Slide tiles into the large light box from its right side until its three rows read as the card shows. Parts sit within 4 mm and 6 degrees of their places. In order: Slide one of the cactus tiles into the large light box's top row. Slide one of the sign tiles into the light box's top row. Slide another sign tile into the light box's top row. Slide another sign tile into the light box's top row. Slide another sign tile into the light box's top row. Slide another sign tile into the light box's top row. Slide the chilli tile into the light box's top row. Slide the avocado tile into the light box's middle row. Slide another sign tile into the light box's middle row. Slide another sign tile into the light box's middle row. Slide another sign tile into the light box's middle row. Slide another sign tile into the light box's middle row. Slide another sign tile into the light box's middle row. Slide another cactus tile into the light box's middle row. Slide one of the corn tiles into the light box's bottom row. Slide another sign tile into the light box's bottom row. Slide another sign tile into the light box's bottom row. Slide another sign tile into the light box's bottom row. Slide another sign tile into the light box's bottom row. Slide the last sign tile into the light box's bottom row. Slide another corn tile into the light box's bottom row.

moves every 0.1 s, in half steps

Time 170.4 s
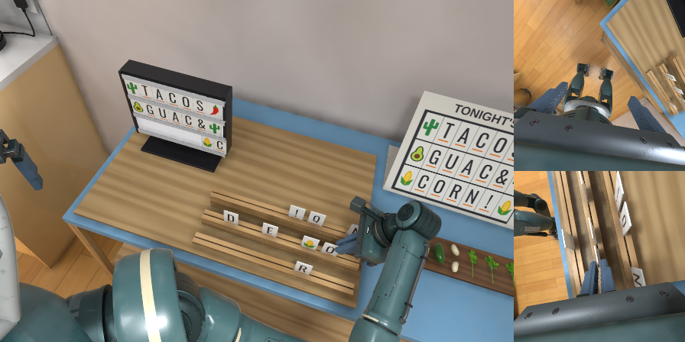C553 R560685337457589515533500595003e544656268 L405615327501600501596499529110e335573302

hold
R500486500
R500462500
R499434506
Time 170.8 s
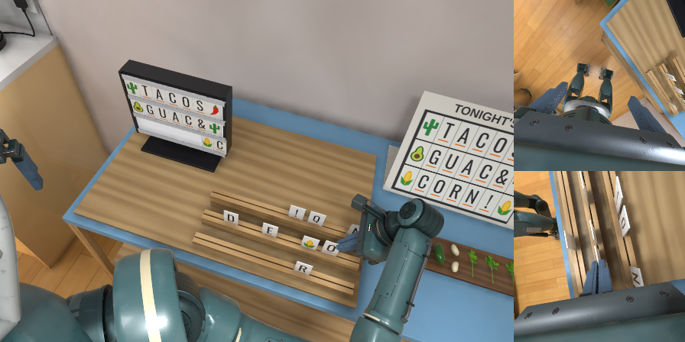C553 R560682337457589515533500594001e545655268 L405615327500600501596499529110e335573302

R495412518e522464527
R488408541498500499500e526452541
R478426568e526450559
R467454589
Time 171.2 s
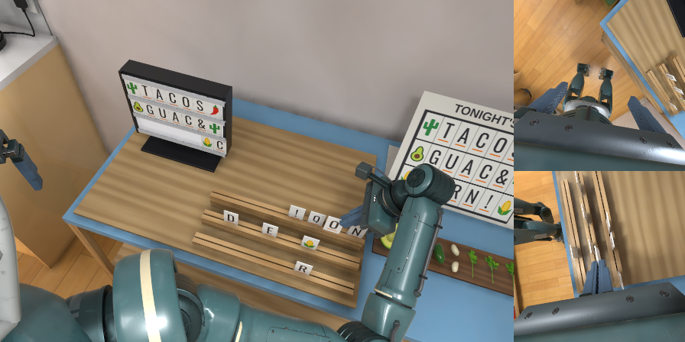C553 R557664346458589515533500594001e550646277 L405615327501600501596499529110e335574302

R459480598
R454502600
R450516600
R446524598502500501500
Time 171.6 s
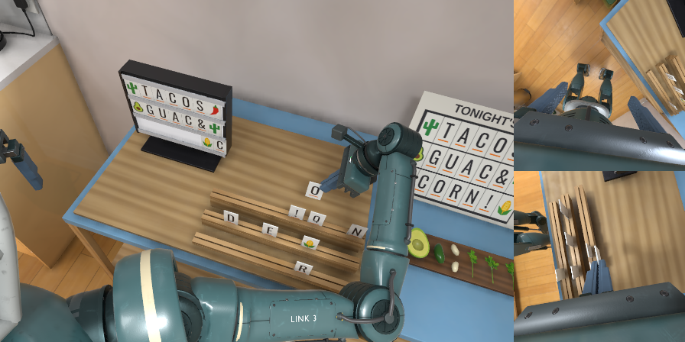C553 R547663368458589514533501595001e551639292 L405615327500600501596499529110e335574302

R441528595
R435530590
R431532584
R427532579
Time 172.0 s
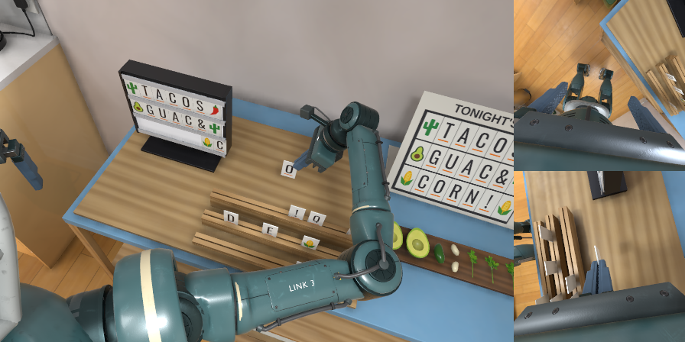C553 R534669387458589514532500595001e550629305 L405615327500600501596499529110e335574302

R420530575
R413526567
R407522562e465442570
R413516549e465448563
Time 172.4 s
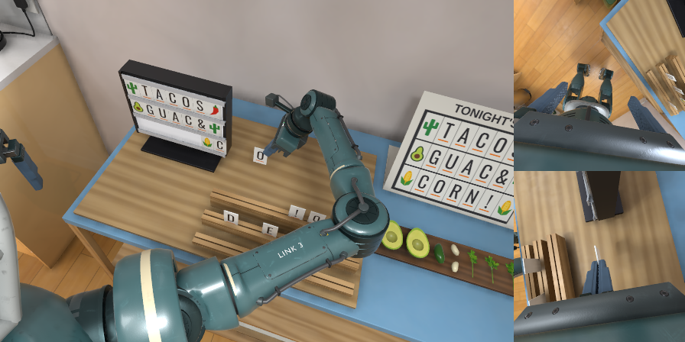C553 R515675403458590515532500595001e545617320 L405615327500600501596499529110e335574302

R430506533
R455504517499502502500
R480502508
hold
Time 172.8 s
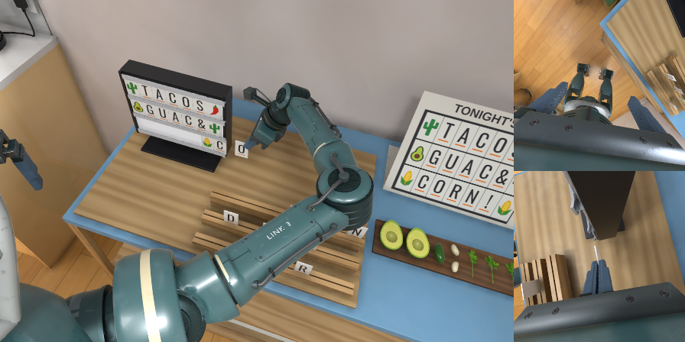C553 R505676408458589515533500594001e540612327 L405615327500600501596499529110e335574302

hold
hold
R487508502
R478514507
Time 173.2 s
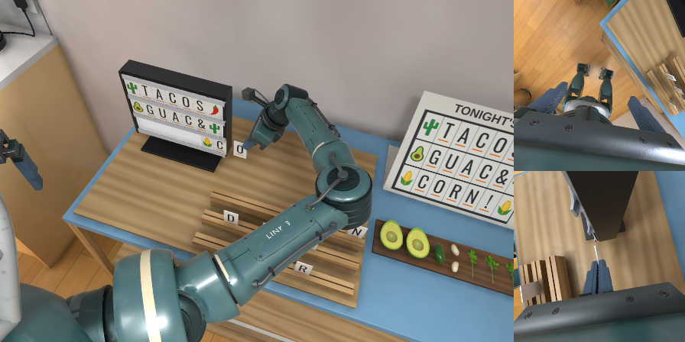C553 R503677408458589515533500594001e540612327 L405615327500600501596499529110e335574302

R476512508
R479508505
R478504507
R477500508
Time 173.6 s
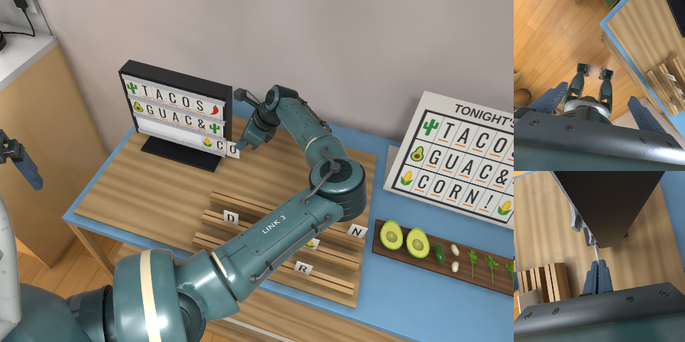C553 R499678410458589515533500594001e538611330 L405615327500600501596499529110e335574302

R476500508
R476500508
R478500507
R480500508
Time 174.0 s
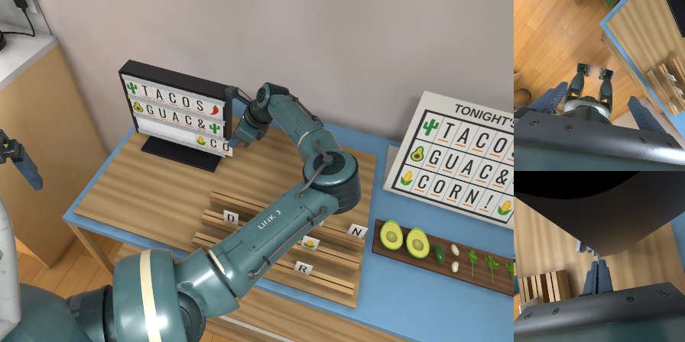C553 R494678411458589515533500594001e535610332 L405615327501600501596499529110e335574302

R486500504
hold
hold
hold
R500500500500500500515
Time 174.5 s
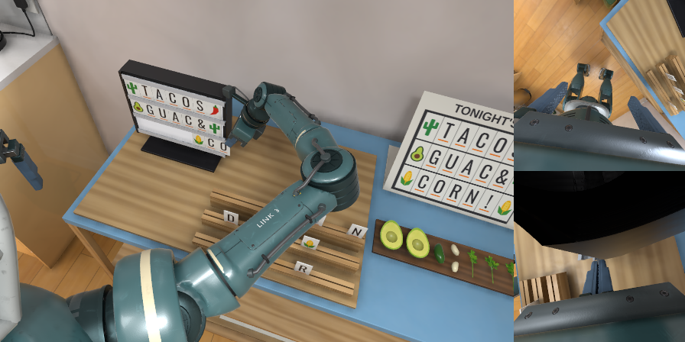C553 R492678412458589515533499594001e535609333 L405615327501600501596499529110e335574302

hold
hold
hold
R511506497e503496495
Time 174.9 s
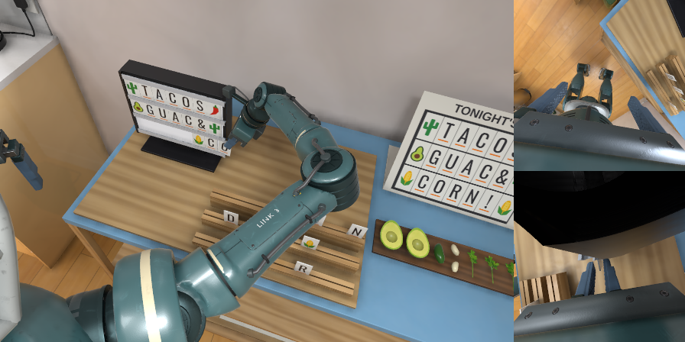C553 R492678412458589515533500594016e535609333 L405615327501600501596499529110e335574302

R531516489e507496490
R534522482
R518524478
R498520483
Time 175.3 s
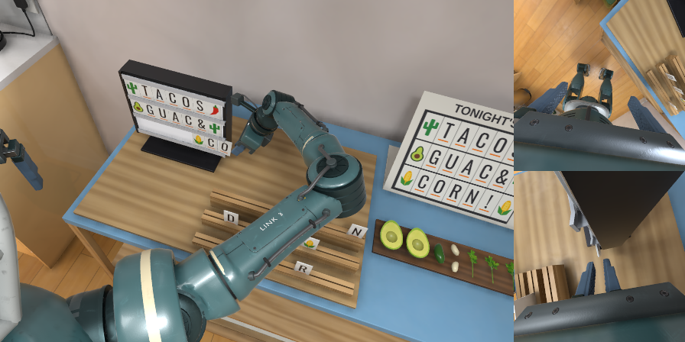C553 R498682408458589515533499594016e537610330 L405615327500600500596499529110e335574302

R481514497
R474506507
R473502508
R481500506
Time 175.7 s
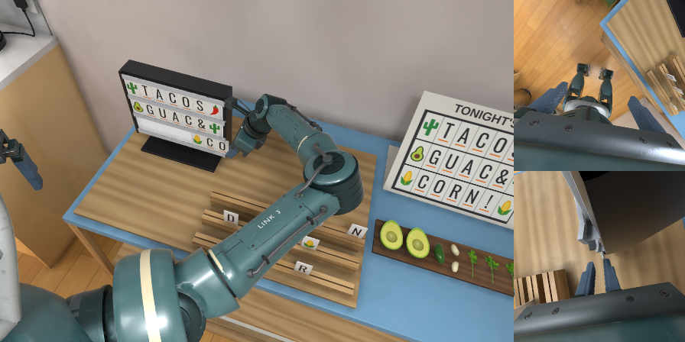C553 R493684409458589515533499594016e536610332 L405615327501600501596499530110e335574302

R492500503
hold
hold
R518490491
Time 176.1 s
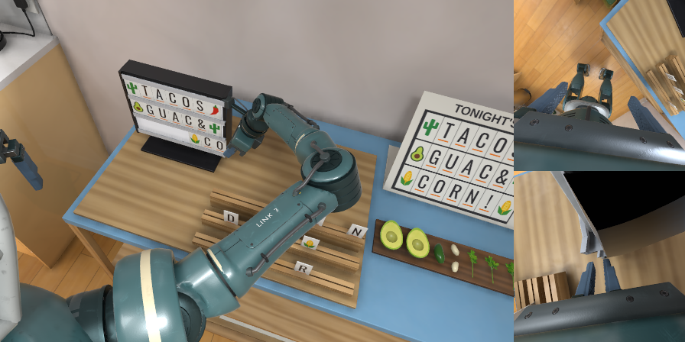C553 R492684409458589515533499594016e535609333 L405615327501600501596499529110e335574302

R541478478
R560468459
R567466445
R568470432501498498500
